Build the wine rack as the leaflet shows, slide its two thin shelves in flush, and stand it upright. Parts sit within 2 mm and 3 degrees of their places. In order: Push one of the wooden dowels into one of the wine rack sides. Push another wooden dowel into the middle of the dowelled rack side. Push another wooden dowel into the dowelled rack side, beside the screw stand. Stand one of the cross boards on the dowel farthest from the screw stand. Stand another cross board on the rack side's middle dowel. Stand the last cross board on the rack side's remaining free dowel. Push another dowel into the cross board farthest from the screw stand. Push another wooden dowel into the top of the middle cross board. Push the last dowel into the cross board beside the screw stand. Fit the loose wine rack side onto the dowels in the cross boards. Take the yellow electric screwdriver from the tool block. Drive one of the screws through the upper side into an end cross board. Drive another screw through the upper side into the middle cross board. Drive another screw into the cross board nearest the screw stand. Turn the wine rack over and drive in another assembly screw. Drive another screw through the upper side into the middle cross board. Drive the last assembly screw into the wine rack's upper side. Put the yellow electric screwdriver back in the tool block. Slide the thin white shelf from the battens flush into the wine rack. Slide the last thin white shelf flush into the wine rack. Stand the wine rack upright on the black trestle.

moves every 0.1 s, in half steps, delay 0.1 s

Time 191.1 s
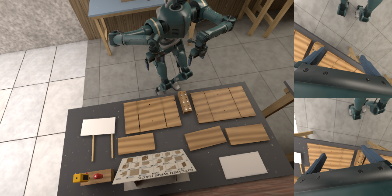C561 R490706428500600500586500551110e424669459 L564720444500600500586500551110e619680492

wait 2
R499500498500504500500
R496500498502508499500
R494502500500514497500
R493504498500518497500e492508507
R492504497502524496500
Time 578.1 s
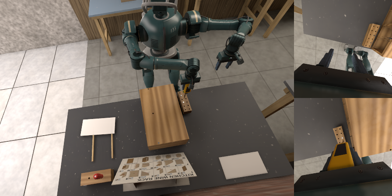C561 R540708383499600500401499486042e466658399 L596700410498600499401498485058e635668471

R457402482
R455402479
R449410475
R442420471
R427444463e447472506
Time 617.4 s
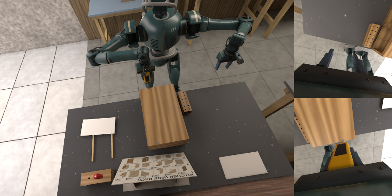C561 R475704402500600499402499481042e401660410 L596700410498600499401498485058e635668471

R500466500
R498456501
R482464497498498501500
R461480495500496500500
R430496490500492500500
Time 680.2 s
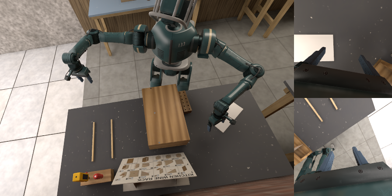C561 R375700396500600500402500520059e386668467 L587752331512597479413500450106e634691391

L465482448496514498500
L481490472
hold
hold
hold
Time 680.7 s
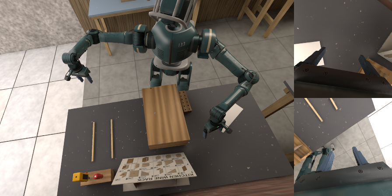C561 R375700396500600500402500520059e386668467 L578747317511596475408500461106e626692382

B499499504
B497497517
B494493535
B492489551
B490487562
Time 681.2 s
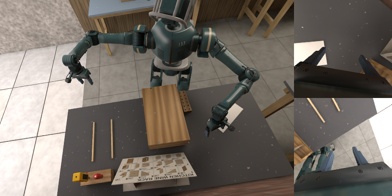C561 R377700391500600500401500515059e385668462 L584747321512596476410500456106e629692389

B489486568
B489486567
B490487561
L499500498 B492490549
B495494532
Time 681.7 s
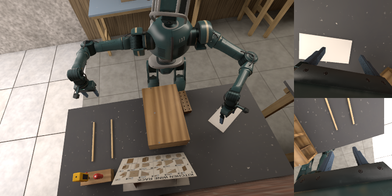C561 R391700366500600500400500492059e382668437 L608747346517596479423500437106e637692422

B498497514
hold
hold
hold
hold
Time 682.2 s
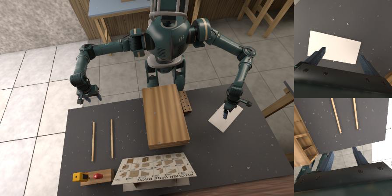C561 R395700360500600500401500487059e383668431 L613747352518596480426500432106e637692430

L505528503
L507552505500498500500
L507546508
hold
L500502500
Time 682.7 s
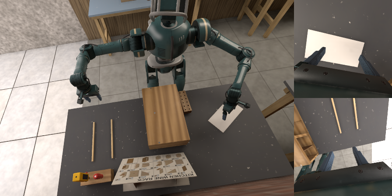C561 R395700360500600500401500487059e383668431 L614755353518596480427500432106e637695431

hold
hold
hold
L500516500
L502534499
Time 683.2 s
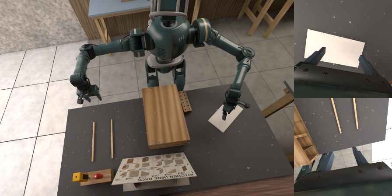C561 R395700360500600500401500487059e383668431 L614755353518596480427500432106e637695431

L502556499
L502566499
L500564500
L502554499502500499500
L502540499
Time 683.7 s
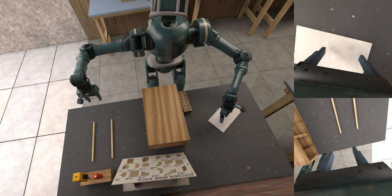C561 R395700360500600500401500487059e383668431 L615769353518596480427500432106e635700430

L500528500
L500518500
L500516500
hold
hold
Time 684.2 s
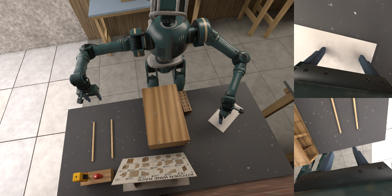C561 R395700360500600500401500487059e383668431 L615774353519596480427501432105e633702430

hold
L501518513503494503500
L501518528505486506500
L498520552509476511500
L498520568511470512500
L499520575510466515500
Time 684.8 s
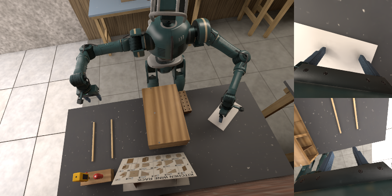C561 R395700360500600500401500487059e383668431 L614774358517597485434500425105e635702431

L501520577510466515500
L499520578509464516500
L499520581508464515500
L499518578506464513500
L499518578504464510500
